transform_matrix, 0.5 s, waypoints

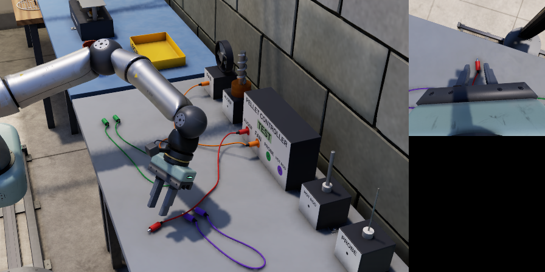R 432 -368 66, -46 -21 -87, -41 91 0, 32. Base. Camera 186 -1316 925, 30 78 -56, 93 -35 1
matrix: -0.793 -0.405 -0.456 0.432 -0.349 0.914 -0.206 -0.368 0.500 -0.004 -0.866 0.066; gripper: 0.032
base: 0.000 0.000 0.000

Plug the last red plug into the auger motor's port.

matrix: -0.792 -0.406 -0.455 0.424 -0.350 0.914 -0.207 -0.370 0.500 -0.004 -0.866 0.017
